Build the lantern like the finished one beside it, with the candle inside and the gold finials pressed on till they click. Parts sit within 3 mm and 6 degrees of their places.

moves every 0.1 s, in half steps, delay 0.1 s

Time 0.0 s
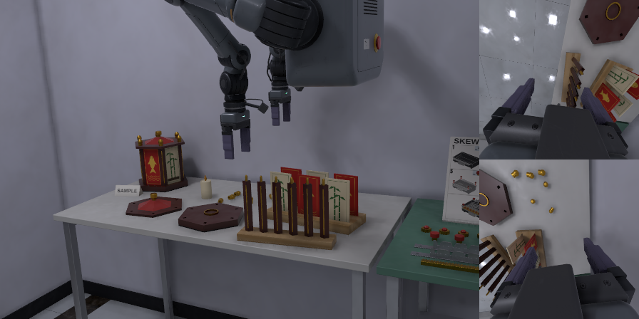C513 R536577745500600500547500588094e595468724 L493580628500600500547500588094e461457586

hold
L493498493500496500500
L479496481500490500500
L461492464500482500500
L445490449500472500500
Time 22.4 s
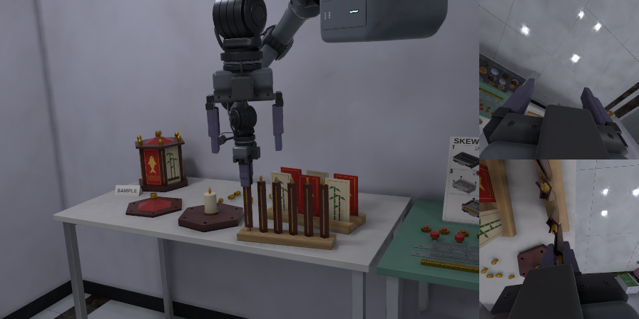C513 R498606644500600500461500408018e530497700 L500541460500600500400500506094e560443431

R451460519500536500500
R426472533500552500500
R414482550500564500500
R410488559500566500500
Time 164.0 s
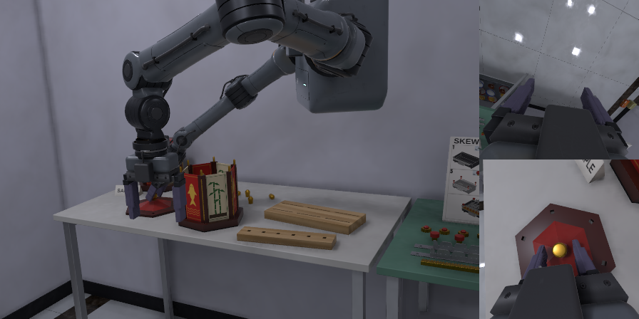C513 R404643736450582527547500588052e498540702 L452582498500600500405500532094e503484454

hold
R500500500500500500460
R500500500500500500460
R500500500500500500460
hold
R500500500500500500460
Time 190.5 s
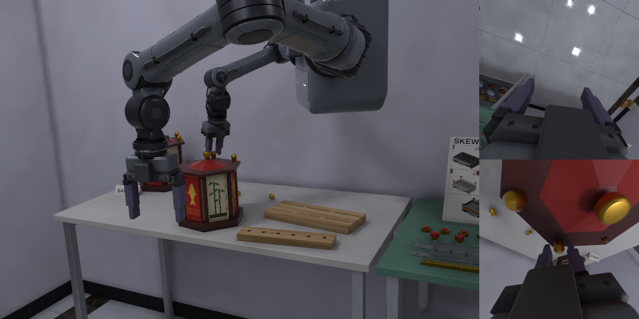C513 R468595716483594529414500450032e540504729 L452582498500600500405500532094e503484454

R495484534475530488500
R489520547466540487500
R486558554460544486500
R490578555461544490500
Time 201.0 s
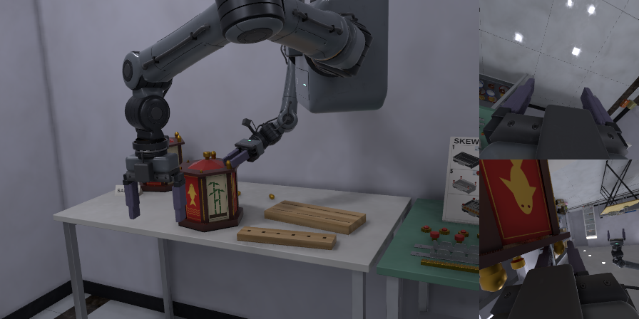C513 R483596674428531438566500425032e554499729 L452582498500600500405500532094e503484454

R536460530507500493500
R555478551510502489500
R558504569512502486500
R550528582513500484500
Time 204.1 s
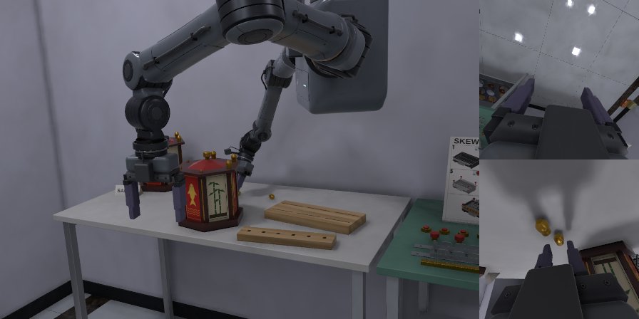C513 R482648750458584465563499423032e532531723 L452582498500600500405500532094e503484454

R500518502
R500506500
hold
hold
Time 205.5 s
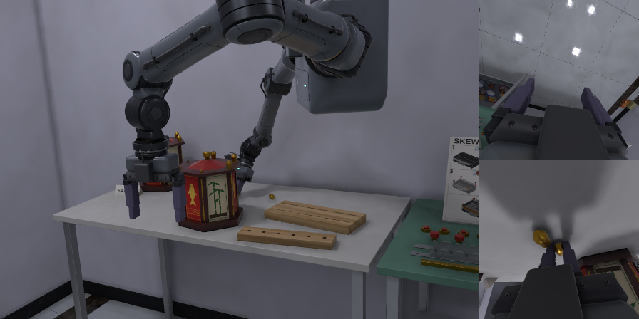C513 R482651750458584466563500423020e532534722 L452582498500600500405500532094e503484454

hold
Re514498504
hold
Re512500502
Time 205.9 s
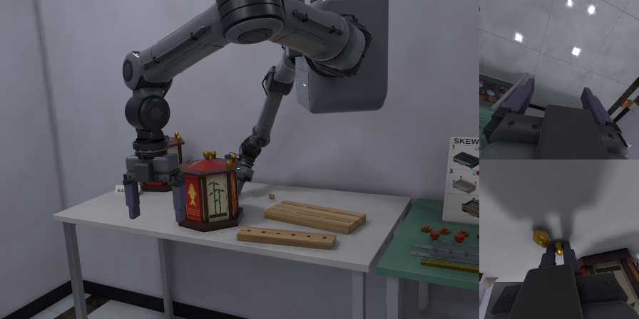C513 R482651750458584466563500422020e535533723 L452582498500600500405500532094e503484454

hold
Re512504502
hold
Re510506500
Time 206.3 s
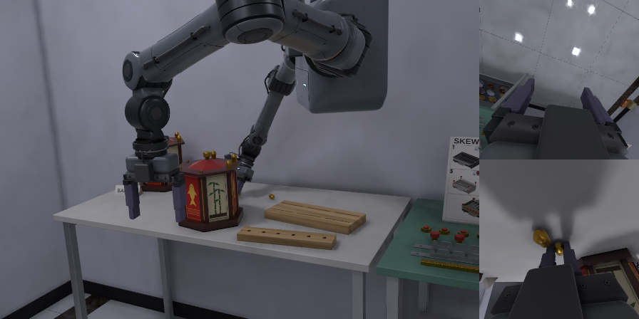C513 R482651750458584466563500422020e537533723 L452583498500600500405500532094e503484454

R500492500
R502474500
R500450502
R498428502
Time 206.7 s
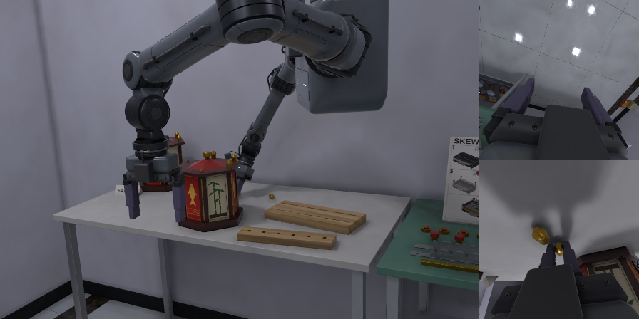C513 R482647750458584466563500422020e540527725 L452582498500600500405500532094e503484454

R498410498500504498500
R499402492503514496500
R498400484503522492500
R498402475504530488500
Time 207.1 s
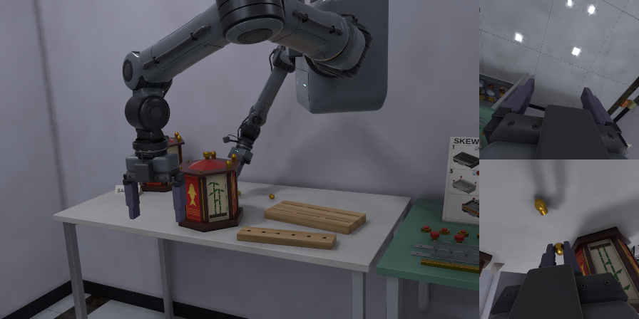C513 R482627749458586471557501418020e542501729 L452582498500600500405500532094e503484454

R495404469506538485500e492370485
R494410461507546481500
R491418452506552477500
R490426444504560472500
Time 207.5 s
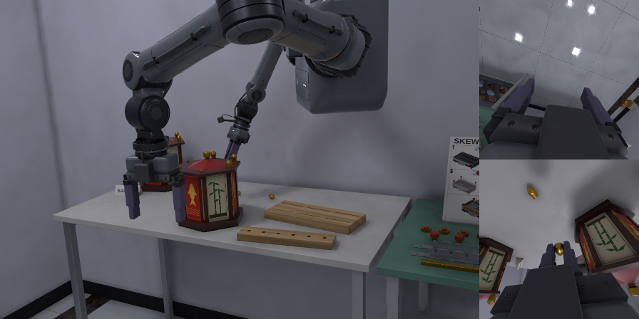C513 R481606741463592489528500404020e541475724 L452582498500600500405500532094e503484454

R489436438502564470500
R486448435499566469500
R483458437495566469500
R482466435490566470500
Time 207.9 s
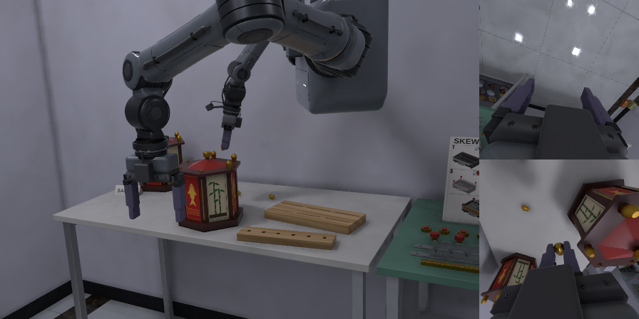C513 R478593728483598504479500402020e539467721 L452582498500600500405500532094e503484454

R482472435486566472500e461528506
R482476435482568473500e459532506
R480480434480568475500e463534507
R479484436477568478500e471532506
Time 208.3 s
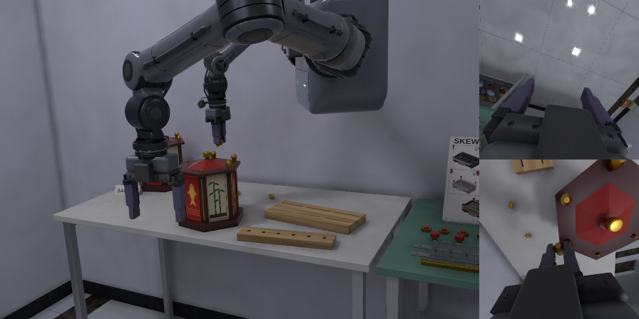C513 R474586713504600496434500425020e530474722 L452582498500600500405500532094e503484454

R479486438474568482500
R479488440472566486500
R481490440471566490500
R480494442471566494500
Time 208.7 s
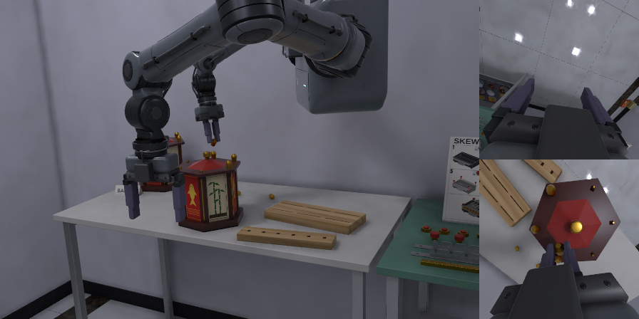C513 R470583700509596472405500468020e531483725 L452582498500600500405500532094e503484454

R482496447472562496500e544542517
R483498451474554500500e538498506
R484498457477550503500e535470499
R486502457477554507500e537464495
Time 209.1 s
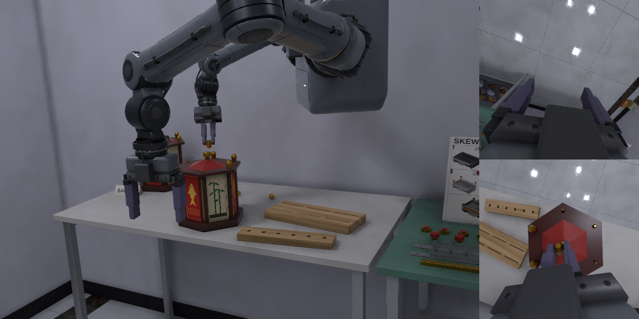C513 R466582688494588452401500512020e539486727 L452582498500600500405500532094e503484454

R487504454472562510500
R485506451472566514500
R485508451473566516500
R487514452477568521500
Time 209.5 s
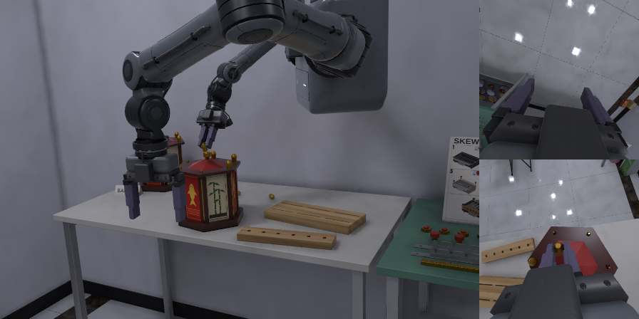C513 R463584677463575445417500556020e547482727 L452582498500600500405500532094e503484454

R489520454480568523500
R492526460482564524500
R494534473489556523500
R498538484494538515500
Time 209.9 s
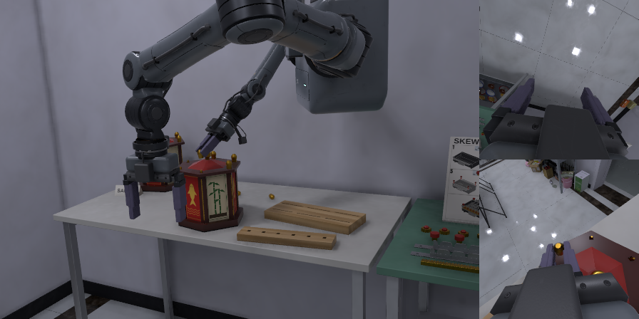C513 R460588667429559462453501588020e546494729 L452582498500600500405500532094e503484454

R501534492499518508500
R502524500502506502500
R502512502
hold
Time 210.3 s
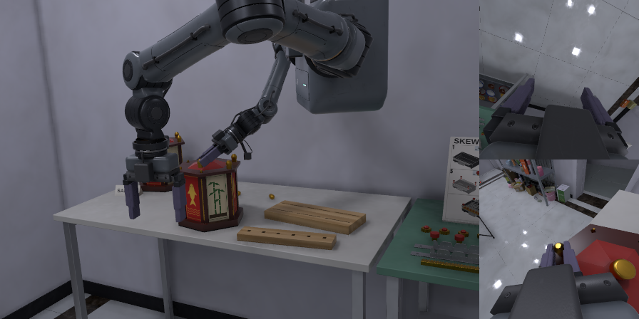C513 R460595666421554471465500594020e544502729 L452582498500600500405500532094e503484454

hold
hold
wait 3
R500508500498500500500
R500516500
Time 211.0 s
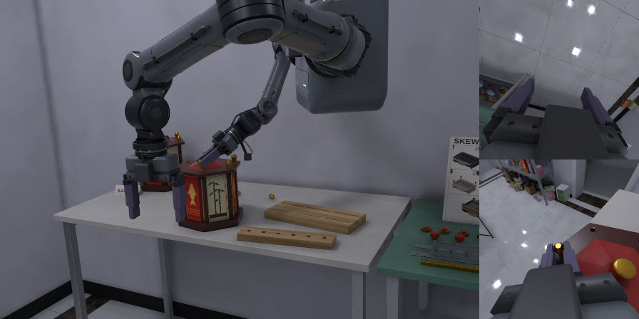C513 R460595666421554470465500594020e544502729 L452582498500600500405500532094e503484454

R500518500
R500516500
R500510500
hold
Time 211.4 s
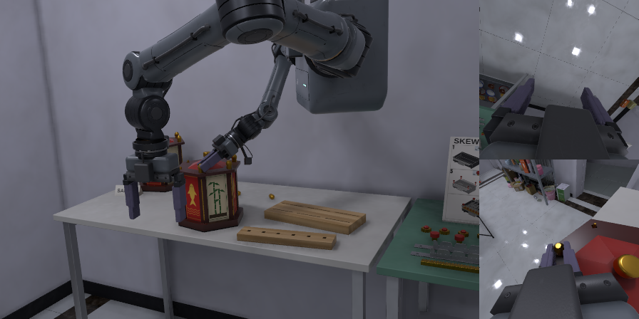C513 R460598666421554470465501594020e543505729 L452582498500600500405500532094e503484454

hold
R502508500501500496500
R506512501503500494500
R508516501503500494500
R508518501
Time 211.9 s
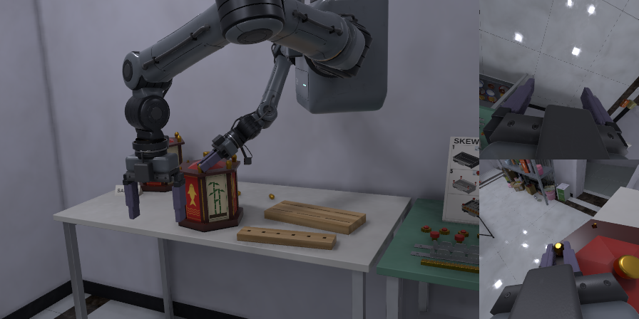C513 R460598666422554470465500594020e543505729 L452582498500600500405500532094e503484454

hold
R508518501503500492500
hold
hold
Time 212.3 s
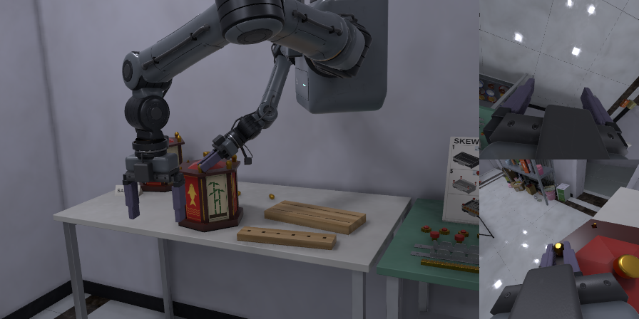C513 R460598666422555470465500594020e543505729 L452582498500600500405500532094e503484454

hold
R508520499
R508522499
hold
hold
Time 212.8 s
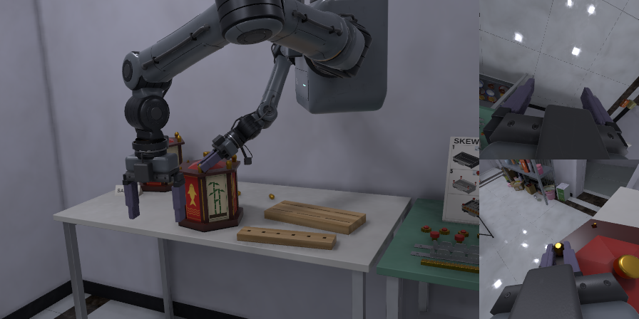C513 R460599666422554470465500594020e543505729 L452582498500600500405500532094e503484454

hold
R504510499501500496500
R500502500500500500500
R500500500
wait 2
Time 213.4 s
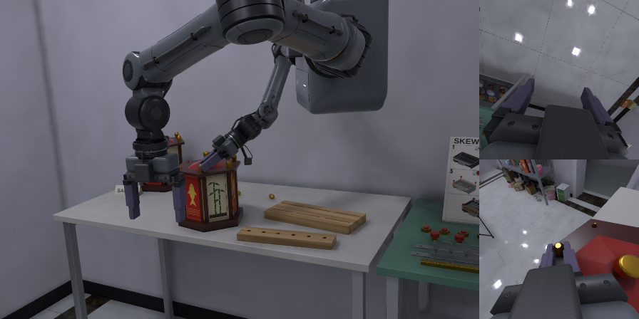C513 R460599666421554470465500594020e543505729 L452582498500600500405500532094e503484454

hold
R498500500500500500512
hold
R500500500
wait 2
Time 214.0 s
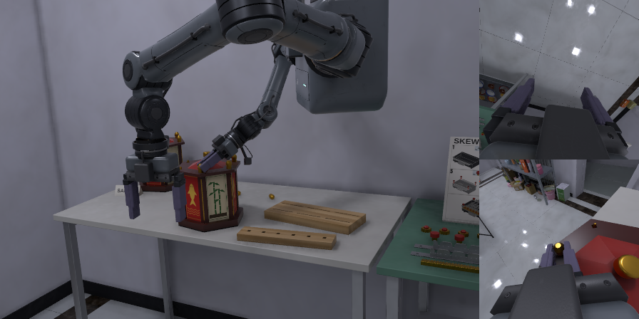C513 R460599666421554470465500594032e543505729 L452582498500600500405500532094e503484454

hold
R500490500
R500472500
R508454501501496496500
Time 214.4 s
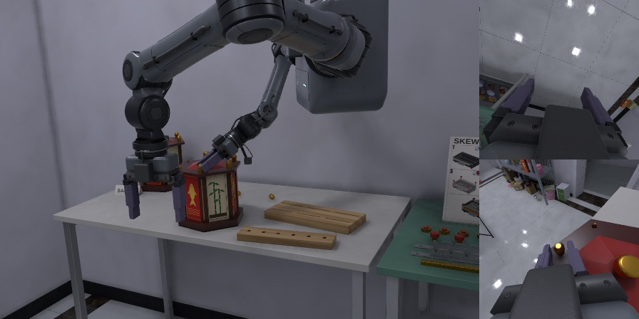C513 R460597666421554470465500594032e544502729 L452582498500600500405500532094e503484454

R521438507504490488500
R546446517512478475500
R576476530520464461500
R594504545527458456500
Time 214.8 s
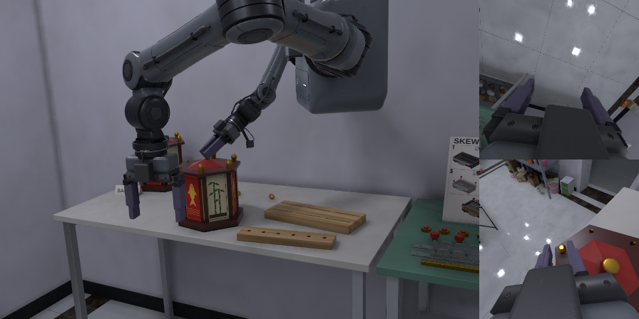C513 R468586668434566465453500588032e550478726 L452582498500600500405500532094e503484454

R597522555531456456500
R592536560533458458500
R587544568534460463500
R580548571537460467500
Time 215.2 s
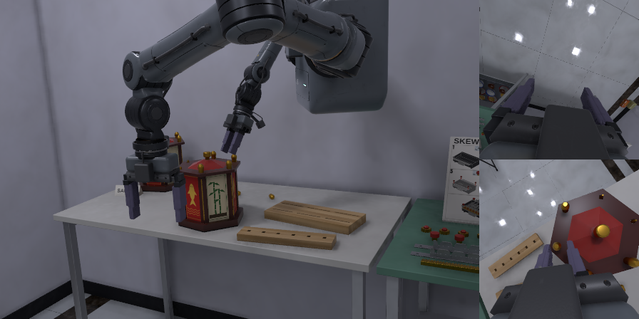C513 R488591681470590469428500569032e549466721 L452582498500600500405500532094e503484454

R576550574539460469500
R570554575538462473500
R565556579540462478500
R561556580541464480500
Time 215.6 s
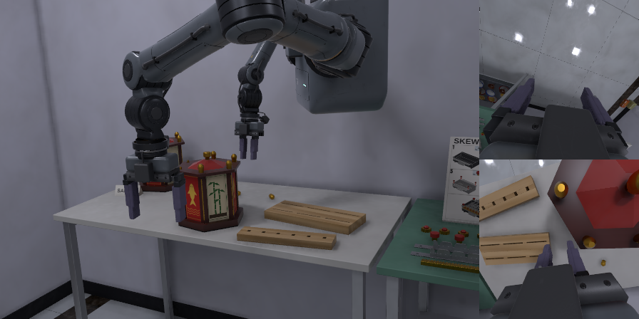C513 R504602697496600492411500545032e541470723 L452582498500600500405500532094e503484454

R554556583543464484500
R548558584542464488500
R544560585544464490500
R538560585543464494500
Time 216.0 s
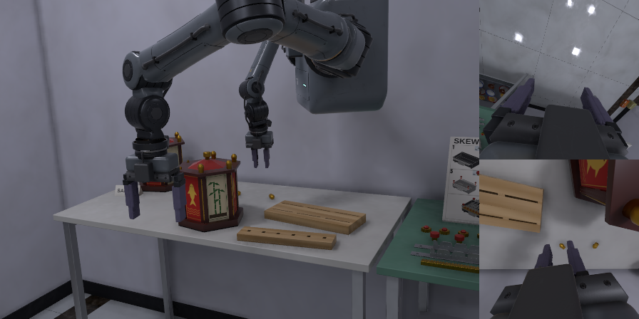C513 R516614716505597524402500519032e537483726 L452582498500600500405500532094e503484454

R534562584543464496500
R528564583544466501500
R521568578542466502500
R516566567538470504500
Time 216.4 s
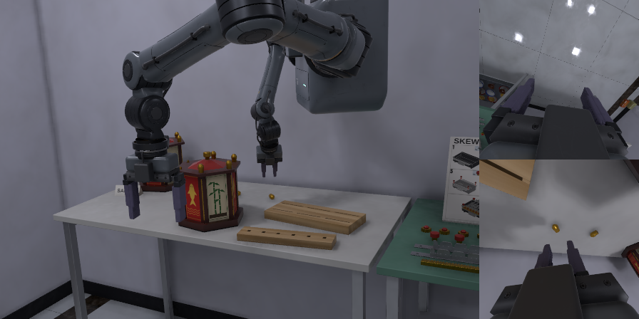C513 R522628734495584554400499492032e540500729 L452582498500600500405500532094e503484454

R510562552532474505500
R509552534524482504500
R506538517
R501524504
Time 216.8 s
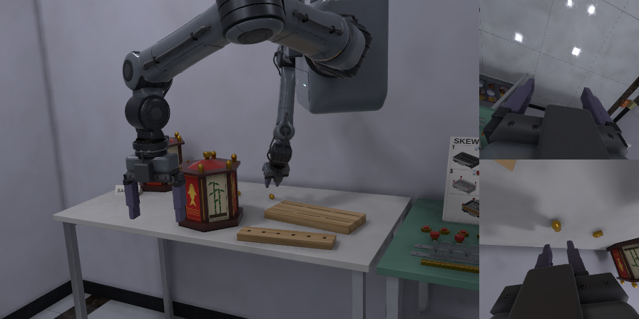C513 R524640744484571568403501476032e547515728 L452582498500600500405500532094e503484454

R500510502
hold
hold
hold
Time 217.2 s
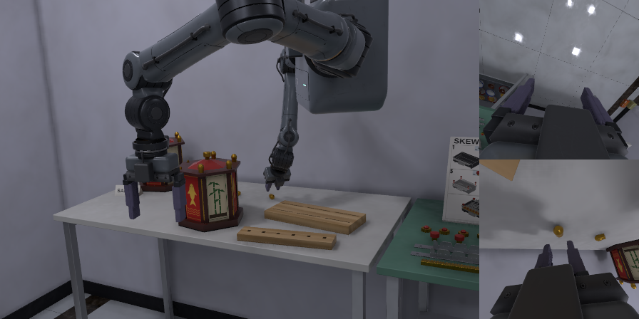C513 R524642745483571569403500476032e547517728 L452582498500600500405500532094e503484454

hold
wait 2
R496520497
R494538497500500502500
R497540495
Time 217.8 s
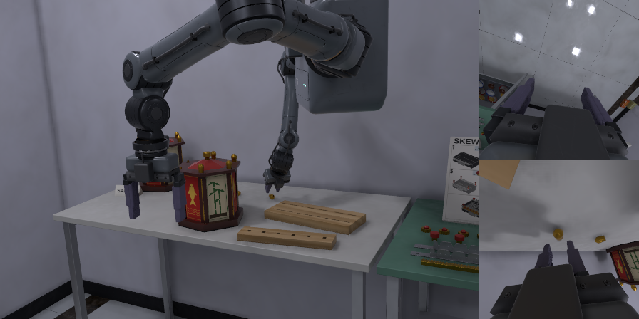C513 R523646744483571569403500476032e549521727 L452582498500600500405500532094e503484454

R498532498
R500518500
hold
hold
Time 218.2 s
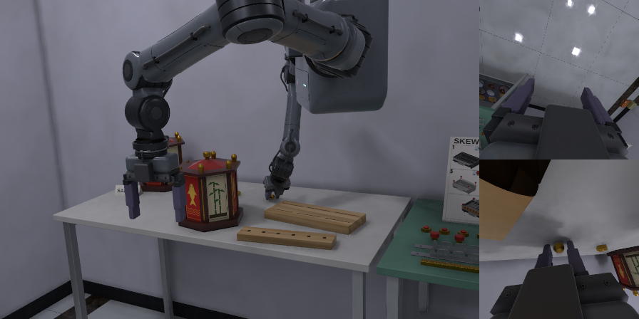C513 R523651744483571569403500476032e551526726 L452582498500600500405500532094e503484454

hold
R500500500500500500469
hold
hold
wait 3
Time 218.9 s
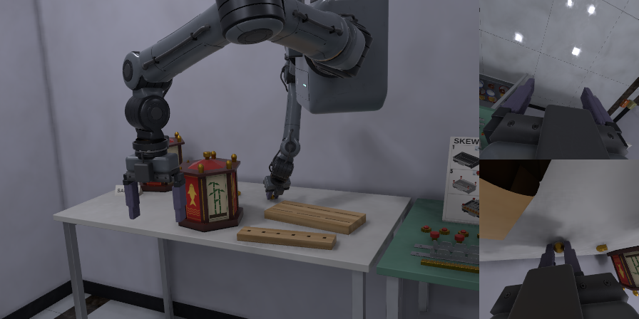C513 R523651744483571569403500476020e551526726 L452582498500600500405500532094e503484454

hold
hold
R498490500
R498472500
R488460502496504499500
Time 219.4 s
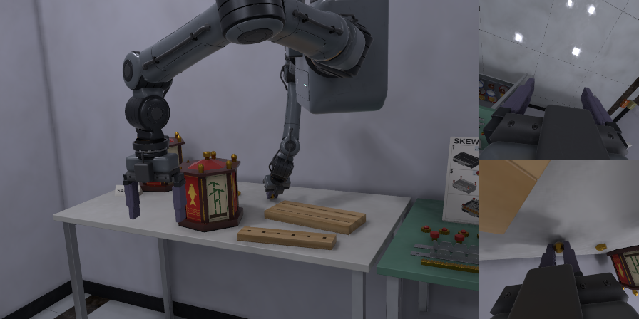C513 R523648744483571569403499476020e550523727 L452582498500600500405500532094e503484454

R470456499488512498500
R454454497481518495500
R438450497475524494500
R426448497470528496500
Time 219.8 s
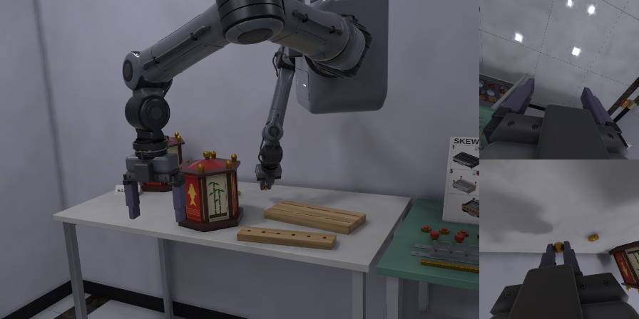C513 R513638743492580560401499488020e543510729 L452582498500600500405500532094e503484454

R418446494468530497500
R416446491468532499500
R415448489469530501500
R413450485469530503500
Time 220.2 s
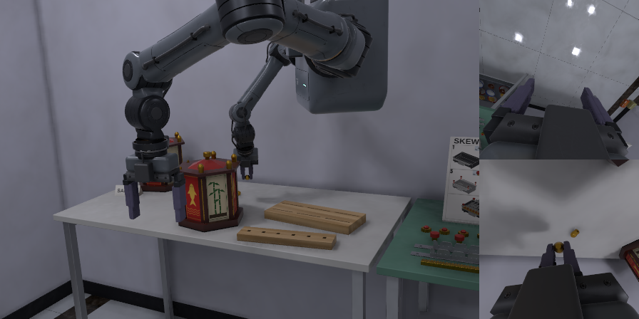C513 R495626741504592540401499511020e540506729 L452582498500600500405500532094e503484454

R414450483467530505500
R412450481469530507500
R411450476468530509500
R414450469468530511500
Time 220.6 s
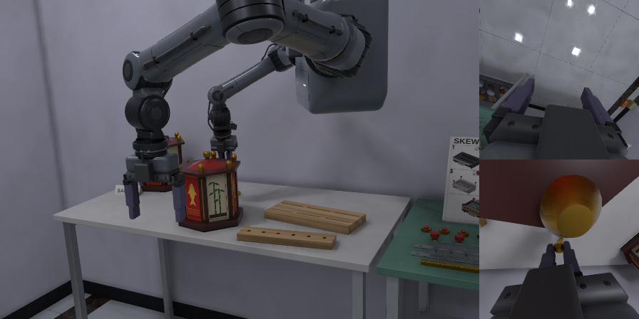C513 R475615737505599514406499534020e538515728 L452582498500600500405500532094e503484454

R415450463468532513500e471532490
R413448459467534517500e469508493
R414448451466536521500e482494497
R422450440466538523500e495478503
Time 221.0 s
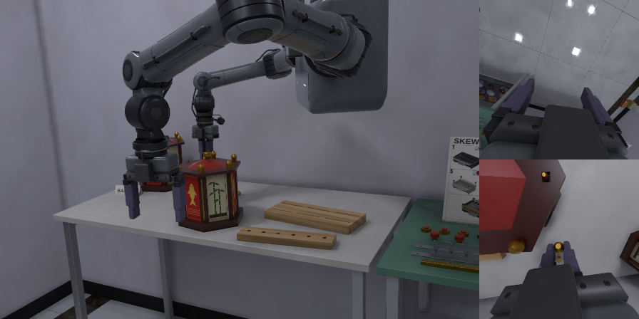C513 R456603727492599489418500558020e532518726 L452582498500600500405500532094e503484454

R430454429468540527500e519466509
R437458422471540532500e536448514
R451466410473538532500
R465472400475534533500
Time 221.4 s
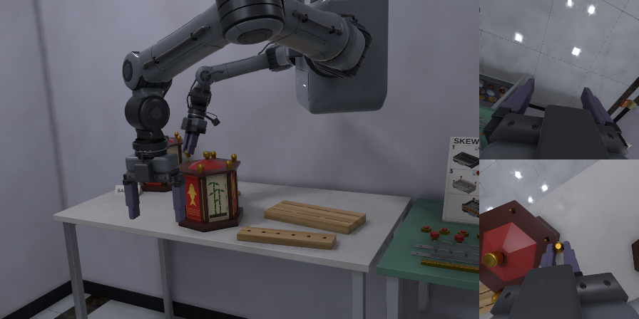C513 R442594710465590474440500580020e537508729 L452582498500600500405500532094e503484454

R482482394479532533500
R495494396481530532500
R505504410486526528500
R510512431490520523500
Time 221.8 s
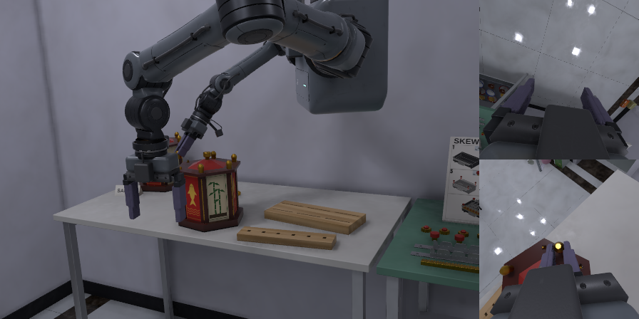C513 R440592688440575473459500591020e540497729 L452582498500600500405500532094e503484454

R511516455494512513500
R508516477497506506500
R503510492
hold
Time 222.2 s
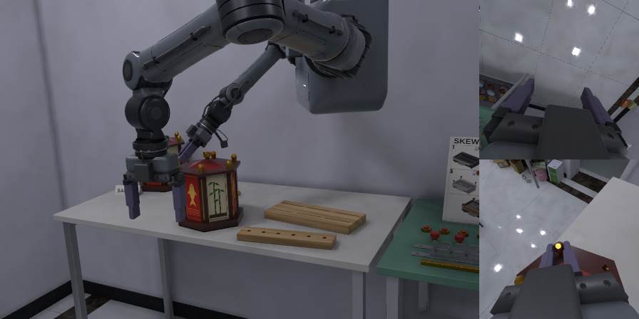C513 R441595682434571475465500594020e540499729 L452582498500600500405500532094e503484454

hold
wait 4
R500506500
R500510500500500498500
R500514498
